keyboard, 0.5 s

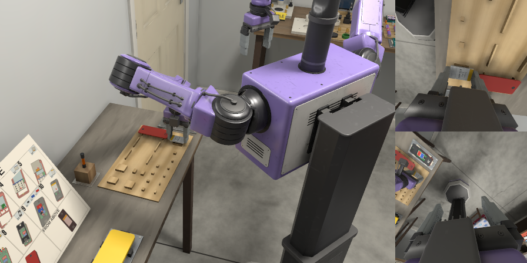R 214 605 1278, 0 100 0, 82 0 57, 94. L -50 925 1179, 0 100 0, -95 0 30, 52. Base. Camera 962, 2 61 80, 100 -3 0

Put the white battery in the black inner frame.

L> a3 r39 w70 q1 x3
